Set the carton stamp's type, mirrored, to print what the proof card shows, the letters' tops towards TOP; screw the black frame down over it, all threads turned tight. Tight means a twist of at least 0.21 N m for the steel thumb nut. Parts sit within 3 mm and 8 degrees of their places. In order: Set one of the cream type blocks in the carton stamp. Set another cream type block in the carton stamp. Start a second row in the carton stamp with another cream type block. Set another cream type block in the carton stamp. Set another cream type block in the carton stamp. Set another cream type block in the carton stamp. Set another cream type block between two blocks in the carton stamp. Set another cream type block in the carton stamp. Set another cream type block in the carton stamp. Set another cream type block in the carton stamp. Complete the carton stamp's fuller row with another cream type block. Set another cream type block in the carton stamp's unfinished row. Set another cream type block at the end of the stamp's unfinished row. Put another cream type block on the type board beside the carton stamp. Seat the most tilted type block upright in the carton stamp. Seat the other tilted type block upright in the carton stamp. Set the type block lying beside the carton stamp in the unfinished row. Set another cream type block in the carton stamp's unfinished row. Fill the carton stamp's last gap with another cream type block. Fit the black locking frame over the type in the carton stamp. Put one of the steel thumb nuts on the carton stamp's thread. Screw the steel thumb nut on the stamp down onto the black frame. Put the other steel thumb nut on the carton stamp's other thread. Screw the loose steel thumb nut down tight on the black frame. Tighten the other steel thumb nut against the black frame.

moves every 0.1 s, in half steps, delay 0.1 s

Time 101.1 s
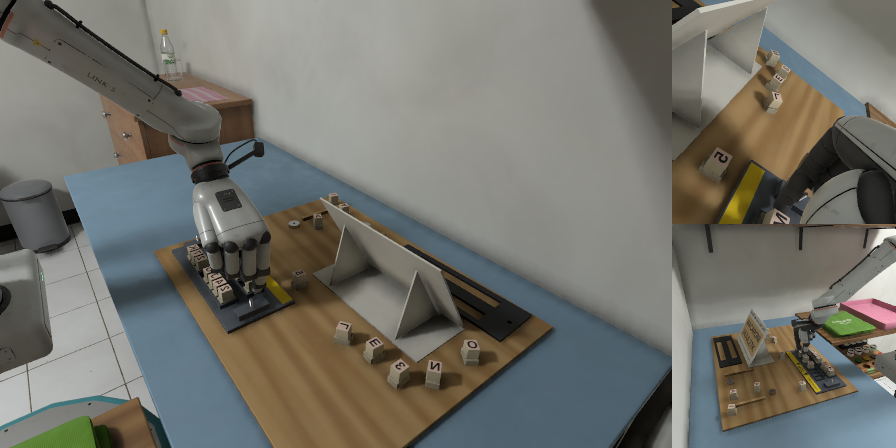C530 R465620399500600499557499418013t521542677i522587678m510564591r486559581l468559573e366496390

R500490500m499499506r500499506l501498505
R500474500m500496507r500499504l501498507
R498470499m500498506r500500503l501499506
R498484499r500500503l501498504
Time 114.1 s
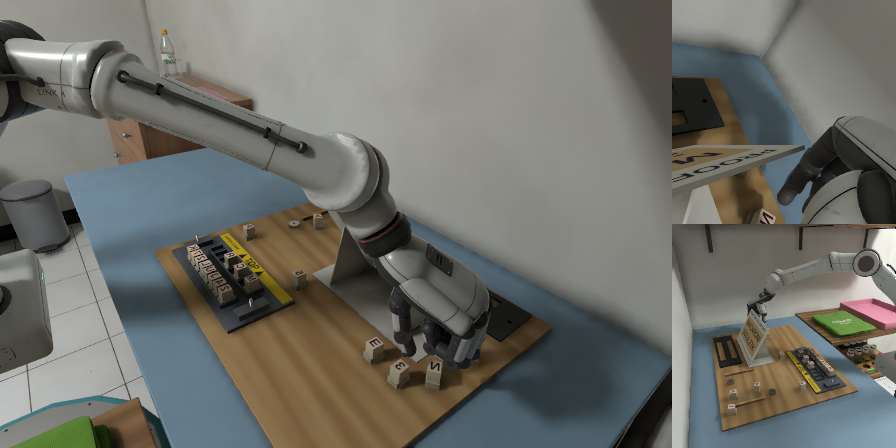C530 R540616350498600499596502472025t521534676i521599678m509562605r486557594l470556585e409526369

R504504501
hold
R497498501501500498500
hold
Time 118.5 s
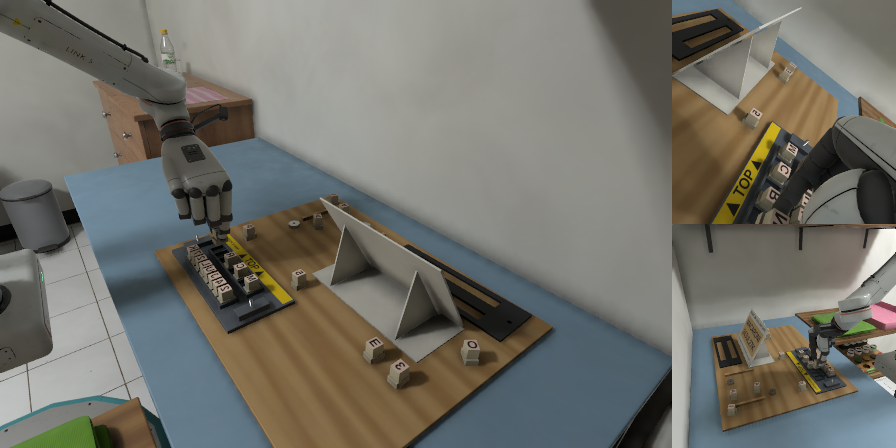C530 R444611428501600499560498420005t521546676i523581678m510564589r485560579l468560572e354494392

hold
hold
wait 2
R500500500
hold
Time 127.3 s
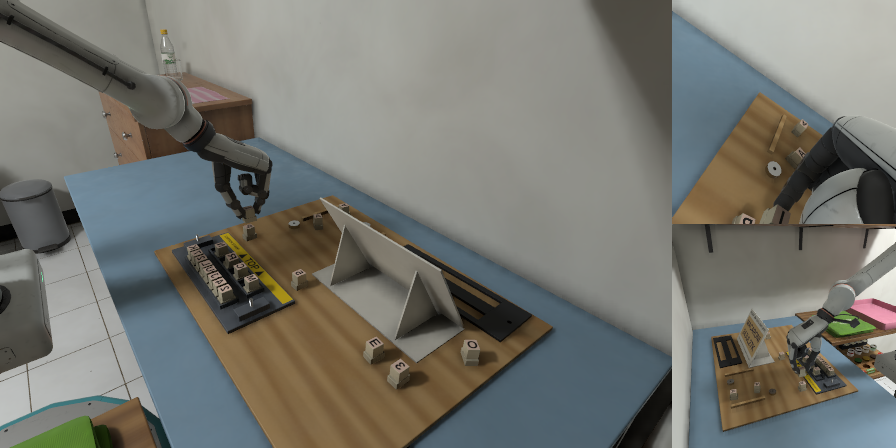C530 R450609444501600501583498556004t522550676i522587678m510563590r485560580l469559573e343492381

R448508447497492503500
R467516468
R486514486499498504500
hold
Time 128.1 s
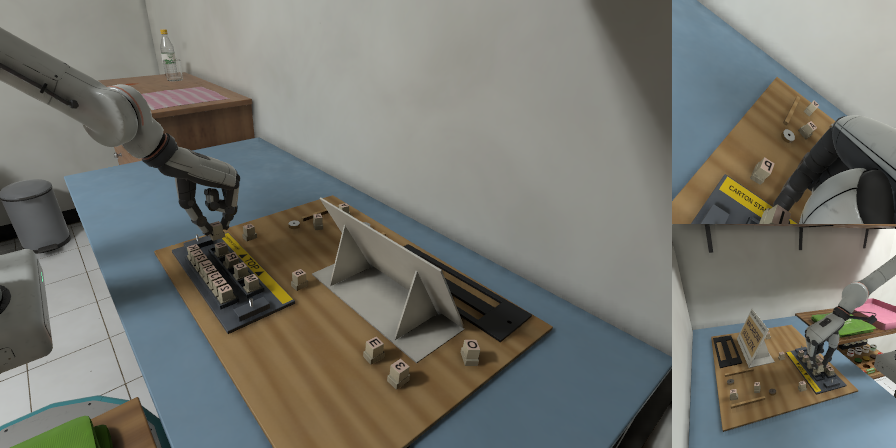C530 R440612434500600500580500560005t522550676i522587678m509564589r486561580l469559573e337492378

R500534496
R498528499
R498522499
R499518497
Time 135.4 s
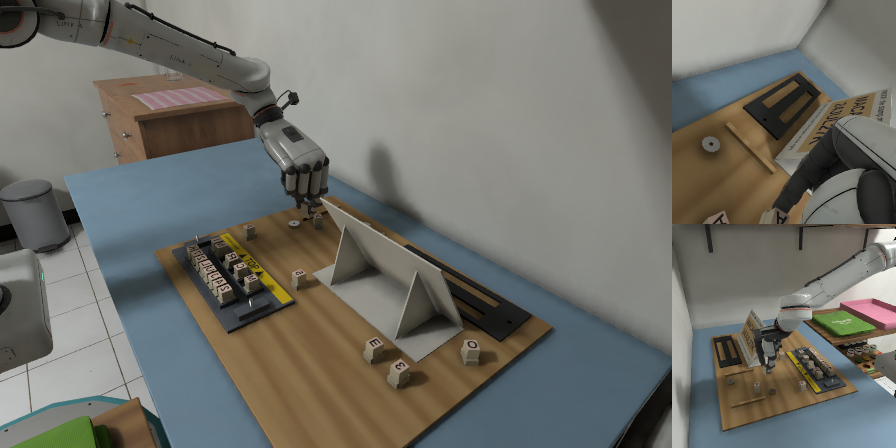C530 R486608451502600500568499427006t521546676i522583678m509564590r486560580l469560572e382510412

R456502448497566503500
R456502448497566503500
R456502448499566504500
R456500448499564504500
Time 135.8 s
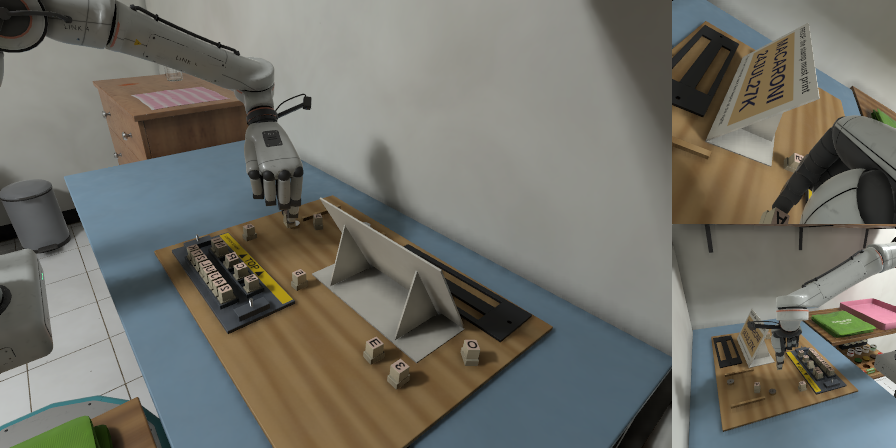C530 R477608440502600500525499403006t521546676i522583678m509564589r486560579l469560572e385511412

R454500448499566504500
R454502448499566504500
R456502448499566504500
R456502448499564504500
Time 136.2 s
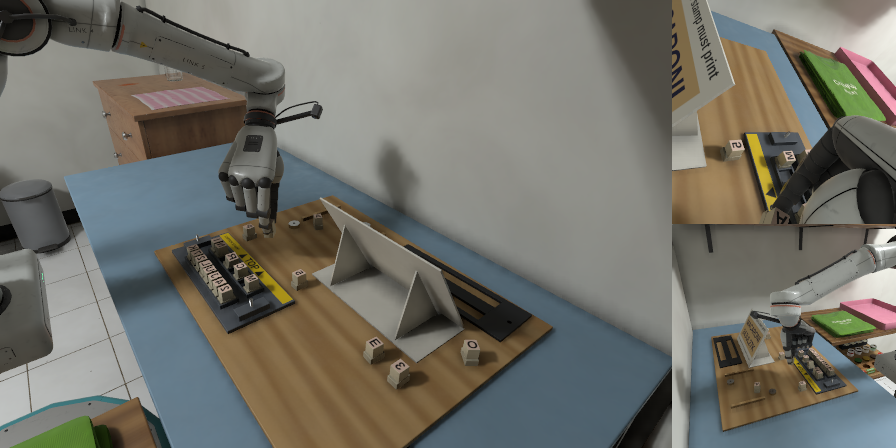C530 R467608429502600499475499403006t521546676i522583678m509564589r486560579l469560572e387512409

R456500448500566504500
R457500451501564503500
R457500451499560502500
R465506463499548502500
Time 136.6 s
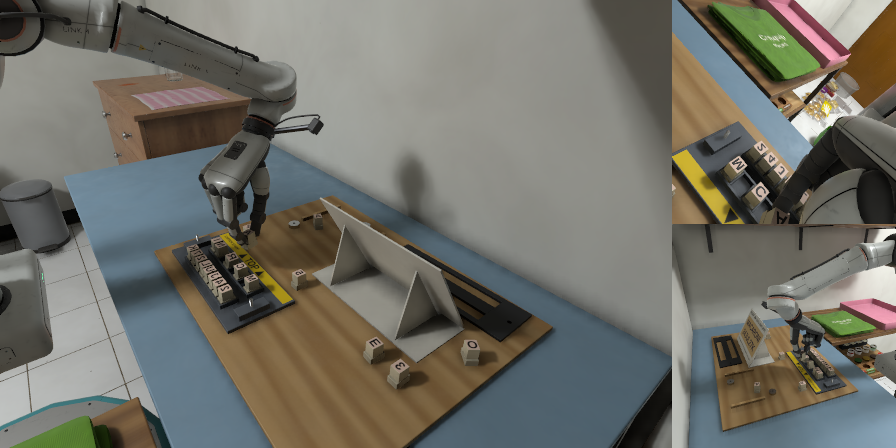C530 R458608418502600499433500426006t521546676i522583678m509564589r486560579l469560572e388510402

R477514476500532504500
R488514487500516504500
hold
R498500499500500500500
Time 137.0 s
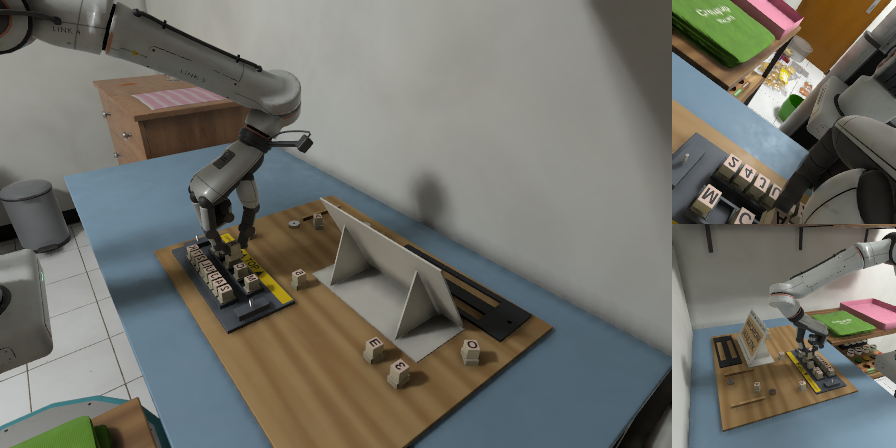C530 R454611414500600498419499441006t521546676i522583678m509564589r486560579l469560572e389510400

R498498499
hold
R498510499500502500500
R498524499500508500500
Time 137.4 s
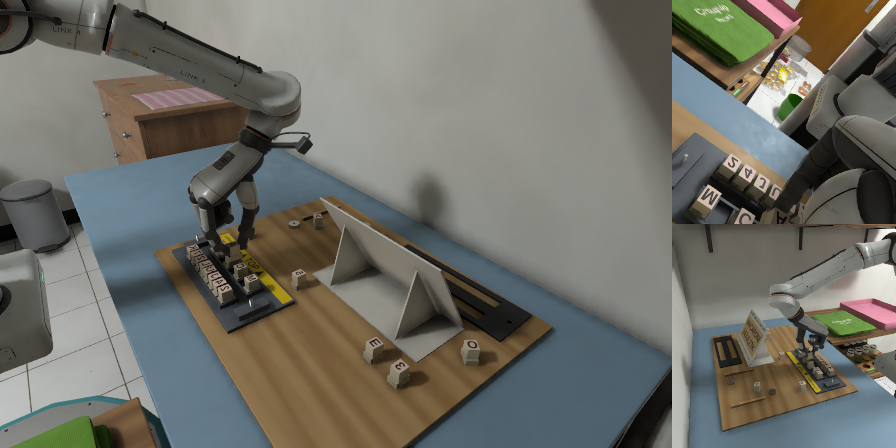C530 R454611414500600498419499441006t521546676i522583678m509564589r486560579l469560572e390510400

R499532497500508500500t502513497r499501500
R498530499
R497528503i501489497
R494532504t500513496i502488496
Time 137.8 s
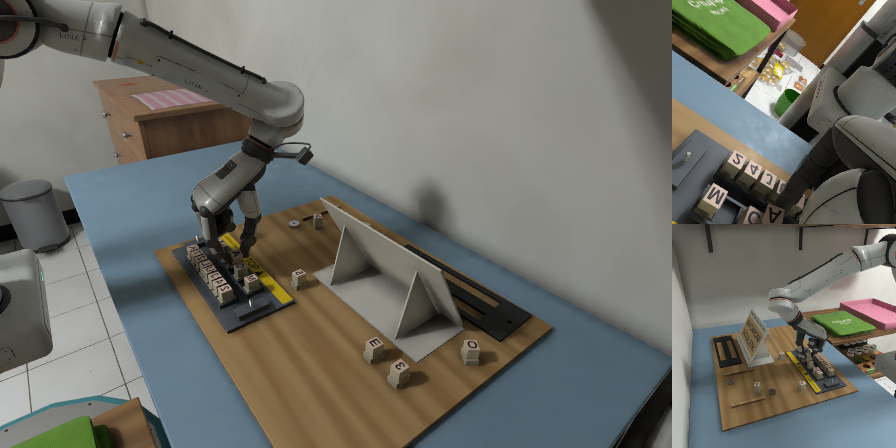C530 R454615413501600498417499444006t523546677i523582678m509564589r485561580l469560572e392511400

R493534506t499510497i501491498
R493522506m500499501r500500501l501499501
R493516506502500501500t499507499i500495499m500499502r500499502l501499502
Rm500499504r500499503l501498503
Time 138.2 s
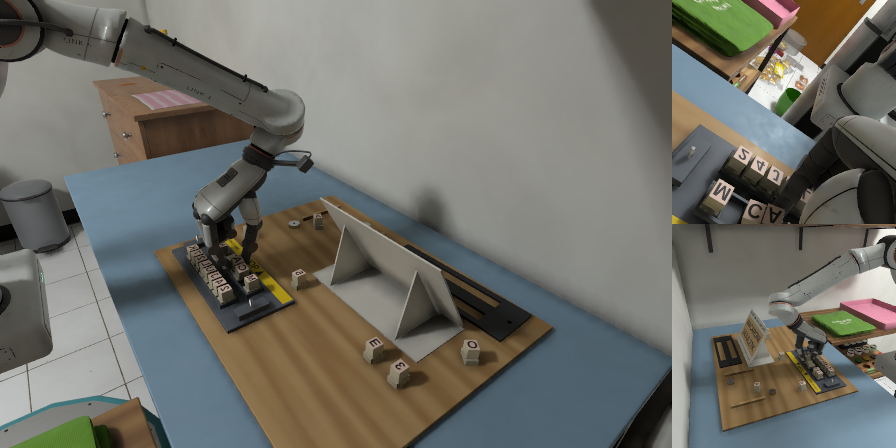C530 R454618413501600498417499444007t523545677i523582678m509564590r485561580l469559573e392512401

Rt499507498m500499505r500499504l501498503
hold
hold
R494506509m500500502r500500501l501500502
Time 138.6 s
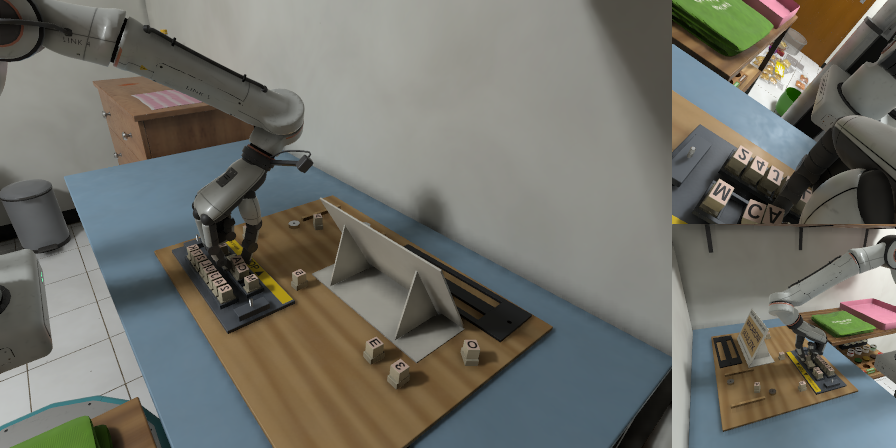C530 R454618413501600498417499444006t523545677i523582678m510562595r486559584l469557576e392512401

R494490509
R495478507
R497470503
R497476501t500508498i501492497m499500499
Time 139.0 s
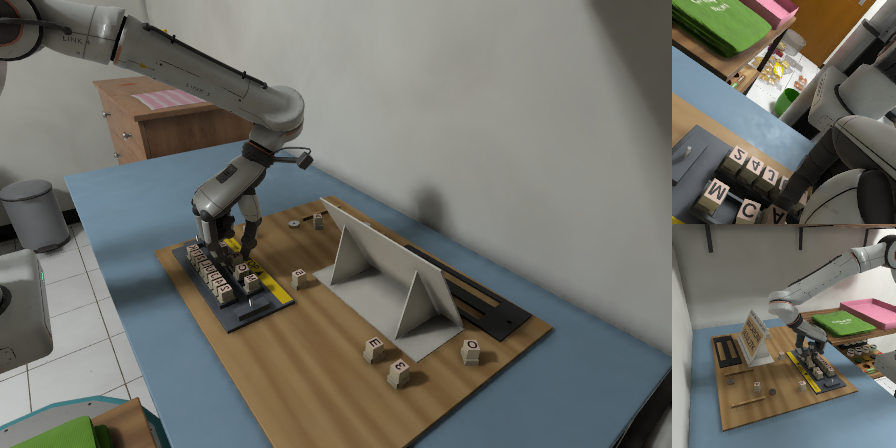C530 R454615414500600498417499444007t522545676i523583678m510562596r486559585l470557578e391511400

R498488499t500509498i501491497r500500499l500500499
Rt501510498i502490497m500500497r500500498l500501498
Rt501511498i502489497r500501497l500501497
Rt501512497m500501496r500501497
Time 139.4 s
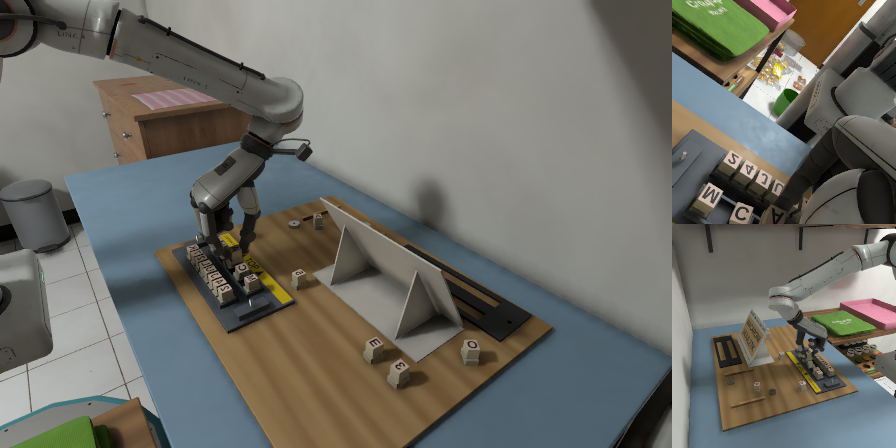C530 R454613414500600498417499444006t522545677i523583678m509563595r486559584l469558576e391511400

Rt501513497i501487496m500501497r500501497l500501498
R498498499498500499500
R497500503491502494500m500500498r499501498l500501498
R493502506485504490500
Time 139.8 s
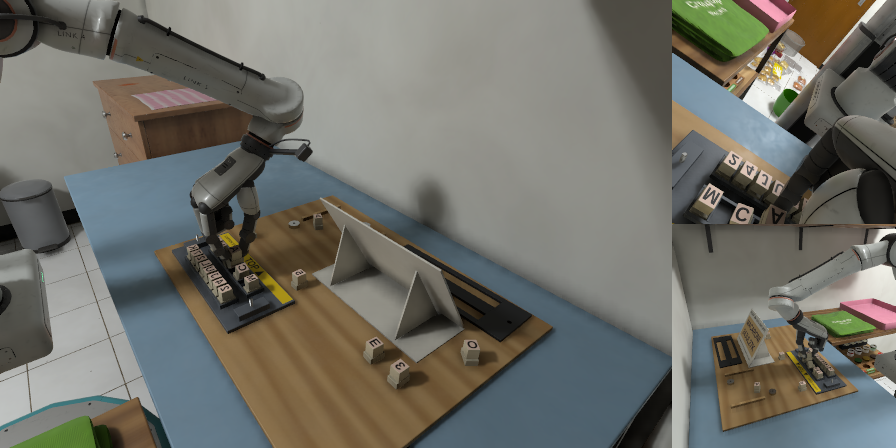C530 R454613414501600497417499445006t522545677i522583678m509564591r486560581l469559574e390511401

R493502508479504487500
R493502508482504491500
R496508505489502496500
R497514501
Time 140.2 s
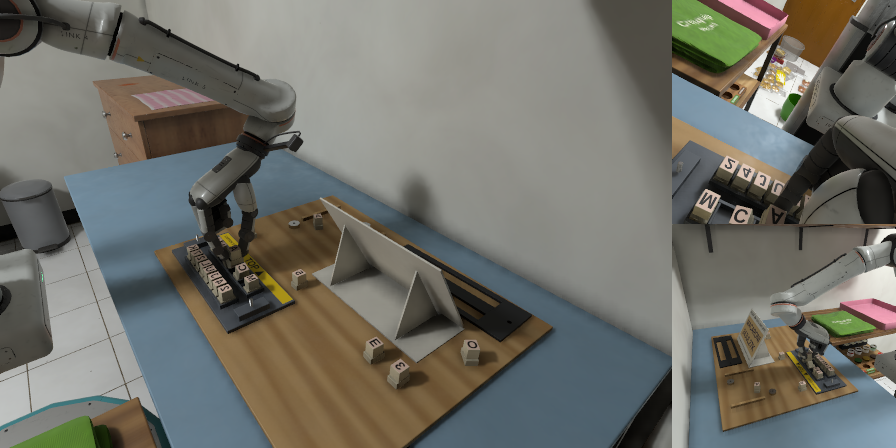C530 R453614415508598484415498447006t522545677i522583678m509564590r485561580l468559573e390512404

R499514497
R496514499
hold
hold
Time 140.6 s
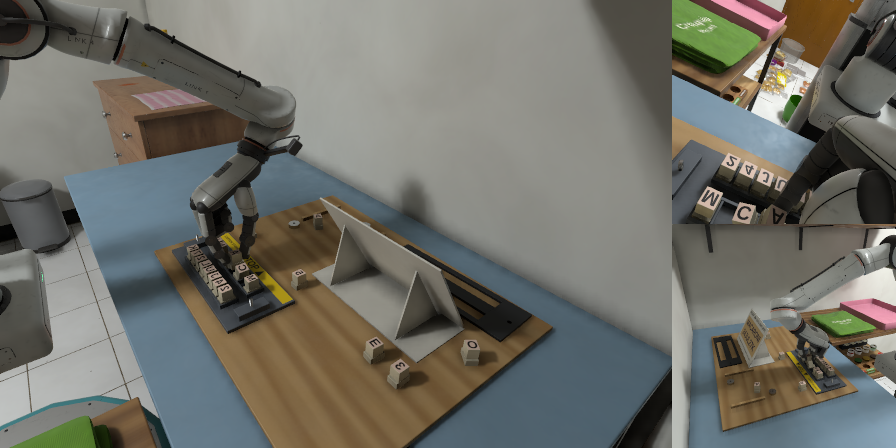C530 R453617415509598482415498447006t522545677i522582678m509564590r485561580l468559573e390512405

hold
R498490499
R498480499
R498470499
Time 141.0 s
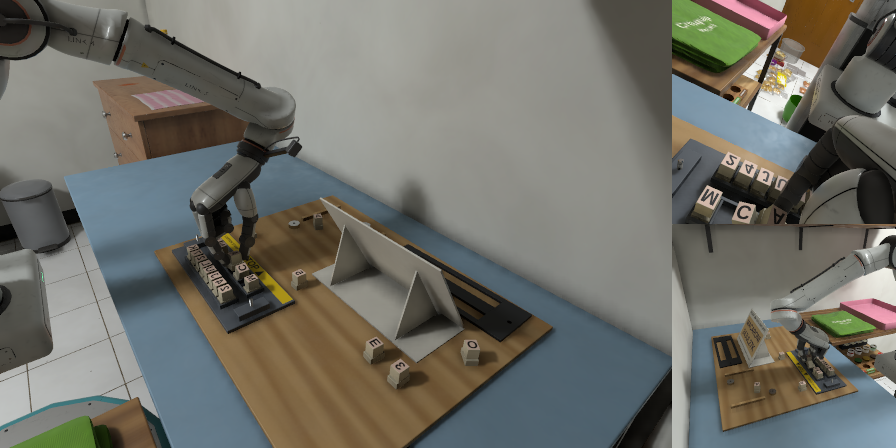C530 R453616415508598483415498447006t522545677i522582678m509564590r485561580l468559573e390512405

R502464501
R510468523504500501500
R520478549509500504500
R526492566512500507500
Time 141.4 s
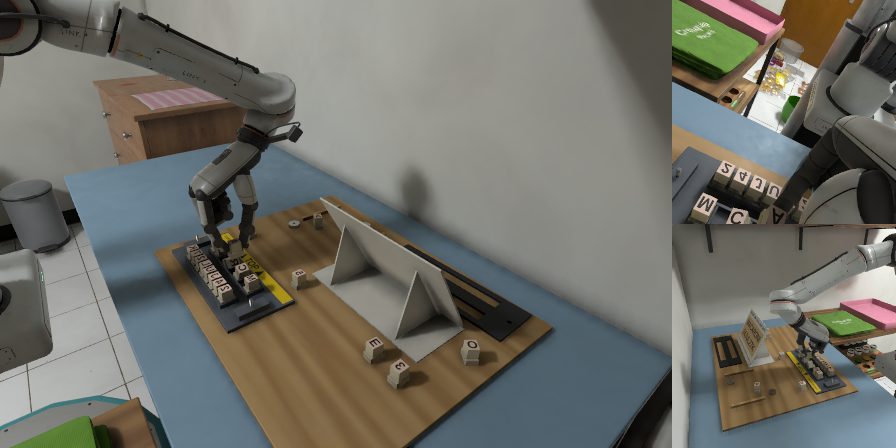C530 R454609419508599485415499447006t522545677i522582678m509564590r485561580l468559573e390513406

R530500576514500508500
R528506576515500506500
R526512566515498506500
R517526543511498504500
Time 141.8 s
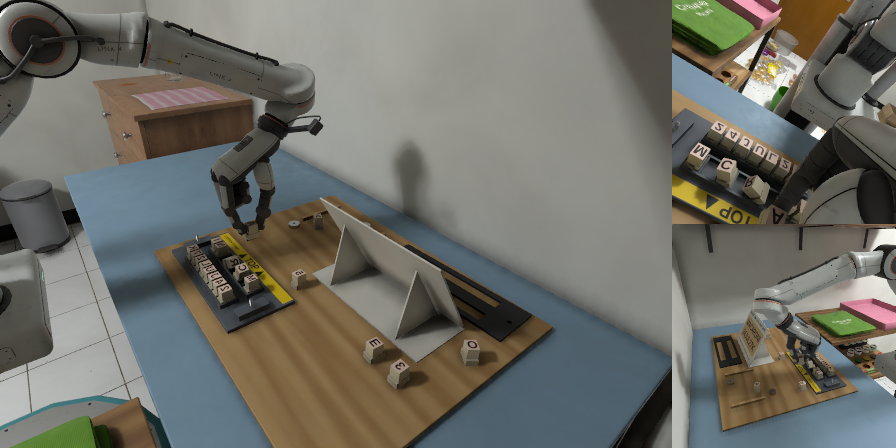C530 R460609435502600495415499447006t522545677i522582678m509564590r485561580l468559573e399523412

R509540521
R503542508
R499536502
R498518499
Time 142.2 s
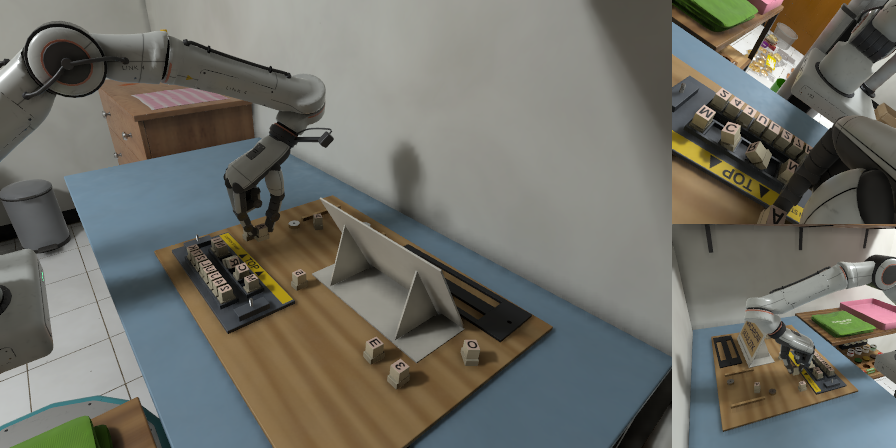C530 R462618440500600497415499447006t522545677i522582678m509564590r485561580l468559573e402527414

R498504499503500499500
hold
R501498498
hold
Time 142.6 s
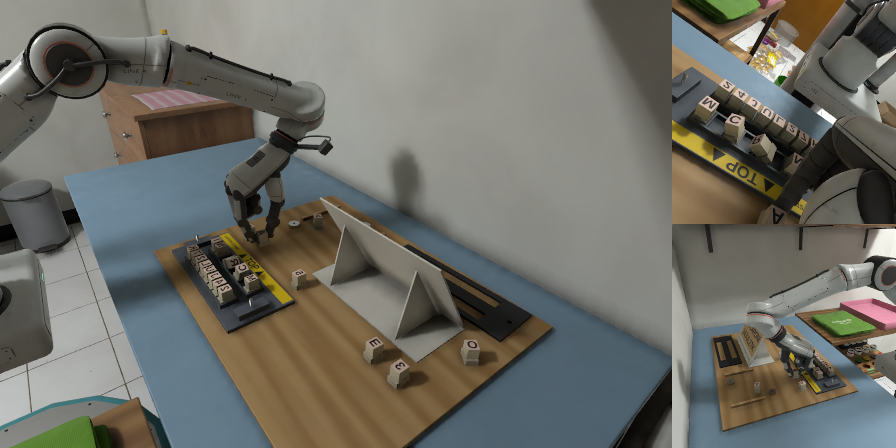C530 R462620440500600498415499447006t522545677i522582678m509564590r485561580l468559573e402527414

hold
R498506499
R498514499
R498514499
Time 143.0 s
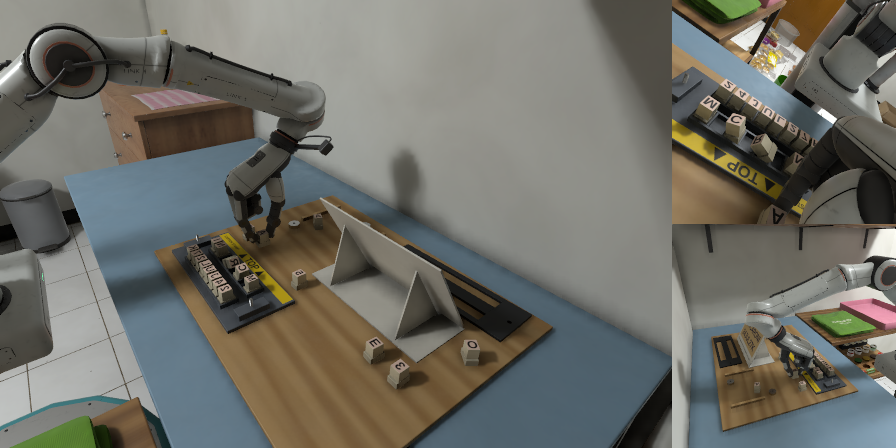C530 R462621440500600498415499447006t522545677i522582678m509564590r485561580l468559573e402528414

R498510499
R499506497
R499504497
hold
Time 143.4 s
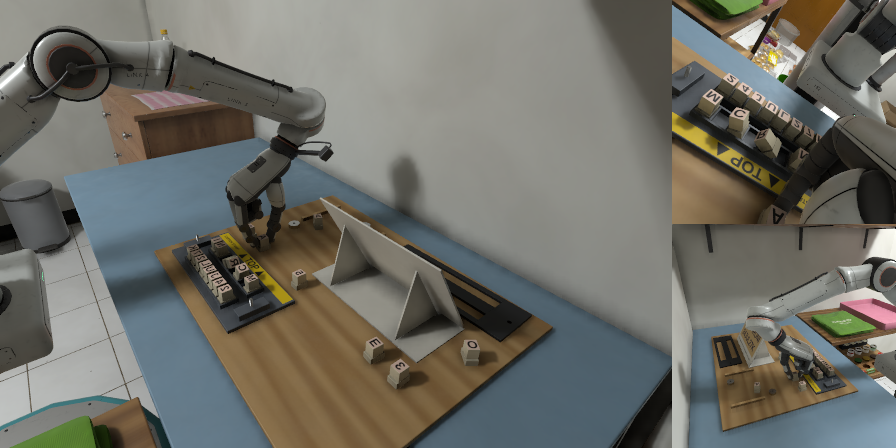C530 R463623440500600499415499447006t522545677i522582678m509564590r485561580l468559573e402528414

hold
Rt501507498i501494498
Rt501500500i500499500
Rt500499500i500501500
